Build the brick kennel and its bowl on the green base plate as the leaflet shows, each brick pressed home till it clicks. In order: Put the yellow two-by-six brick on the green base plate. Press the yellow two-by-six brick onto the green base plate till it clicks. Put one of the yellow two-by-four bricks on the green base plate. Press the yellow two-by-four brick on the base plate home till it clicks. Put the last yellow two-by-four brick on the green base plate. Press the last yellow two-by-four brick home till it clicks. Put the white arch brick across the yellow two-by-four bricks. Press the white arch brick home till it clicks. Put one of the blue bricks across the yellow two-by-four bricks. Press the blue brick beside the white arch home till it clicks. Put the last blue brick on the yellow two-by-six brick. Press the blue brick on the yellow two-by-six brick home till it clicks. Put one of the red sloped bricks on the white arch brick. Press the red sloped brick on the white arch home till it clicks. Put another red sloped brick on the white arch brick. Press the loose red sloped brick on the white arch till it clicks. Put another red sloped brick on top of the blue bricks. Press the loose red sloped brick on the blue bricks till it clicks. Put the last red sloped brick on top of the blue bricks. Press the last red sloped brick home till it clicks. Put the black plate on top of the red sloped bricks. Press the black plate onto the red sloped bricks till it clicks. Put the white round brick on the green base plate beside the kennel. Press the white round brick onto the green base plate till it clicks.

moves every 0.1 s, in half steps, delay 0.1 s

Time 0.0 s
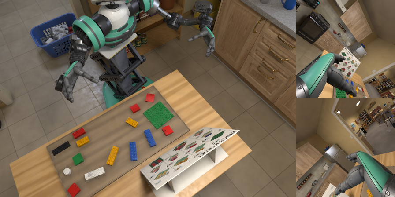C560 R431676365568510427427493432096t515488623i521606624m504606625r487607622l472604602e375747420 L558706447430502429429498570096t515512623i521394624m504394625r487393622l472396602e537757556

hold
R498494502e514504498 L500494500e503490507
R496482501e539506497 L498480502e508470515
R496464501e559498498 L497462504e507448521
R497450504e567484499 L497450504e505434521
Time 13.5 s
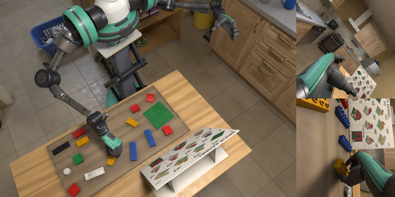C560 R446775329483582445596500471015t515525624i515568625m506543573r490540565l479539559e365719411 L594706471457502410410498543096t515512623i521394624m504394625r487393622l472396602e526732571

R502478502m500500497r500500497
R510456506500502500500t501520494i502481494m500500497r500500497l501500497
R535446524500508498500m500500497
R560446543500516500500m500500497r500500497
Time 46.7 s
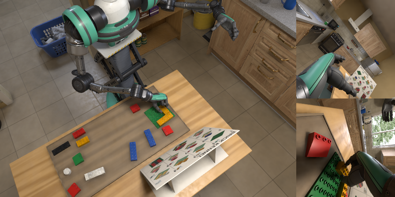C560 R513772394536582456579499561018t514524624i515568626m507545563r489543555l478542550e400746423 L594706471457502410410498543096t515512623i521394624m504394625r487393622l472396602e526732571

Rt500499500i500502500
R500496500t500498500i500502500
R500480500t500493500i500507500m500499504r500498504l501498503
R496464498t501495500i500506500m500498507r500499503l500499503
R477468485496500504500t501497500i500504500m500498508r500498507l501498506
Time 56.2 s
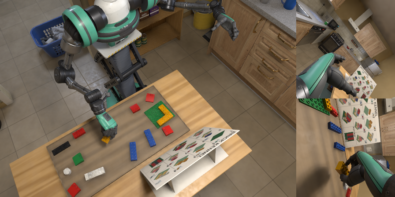C560 R445757349477585452591501459014t515527624i515568625m507545563r490542557l478541551e374742431 L594706471457502410410498543096t515512623i521394624m504394625r487393622l472396602e526732570

R577494526500460498500e515496475
R575496529500460498500e515494475
R573498531500460500500e515492473
R570500535502460500500e517494475
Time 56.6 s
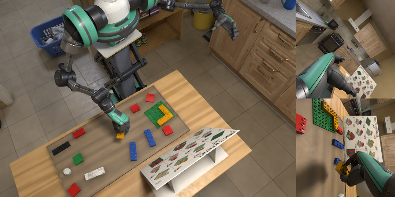C560 R461756355493585447599500486014t515527624i515568625m507545563r490542556l478542551e377741426 L594706471457502410410498543096t515512623i521394624m504394625r487393622l472396602e526732571

R570502539502458498500e519496477
R568504543500460498500
R566506547500460500500
R564508551500460500500
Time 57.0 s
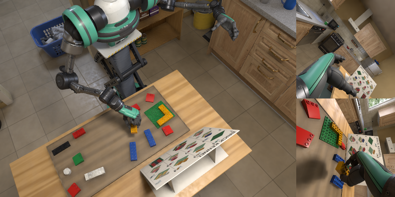C560 R476757363508585447599500515014t515527624i515568625m507545563r490542556l478542551e381740421 L594707471457502410410498543096t515512623i521394624m504394625r487393622l472396602e526732570

R562510553502460500500
R561514557502460498500
R559518559500460498500
R555528561500462498500
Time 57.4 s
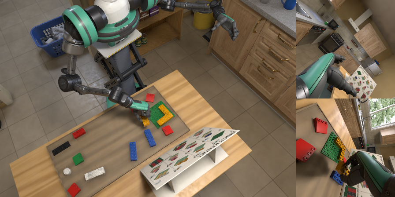C560 R490759375522585452590500543014t515527624i515568625m507545563r490542556l478542551e387740418 L594706471457502410410498543096t515512623i521394624m504394625r487393622l472396602e526732570

R547540556502466500500e530514505
R534546542502476500500
R515542521500488500500
R502530504
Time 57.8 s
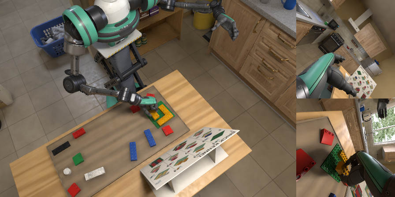C560 R499767385532585458580500561014t515527624i515568625m507545563r490542556l478542551e391742419 L594707471457502410410498543096t515512623i521394624m504394625r487393622l472396602e526732571

R498514500
hold
hold
hold
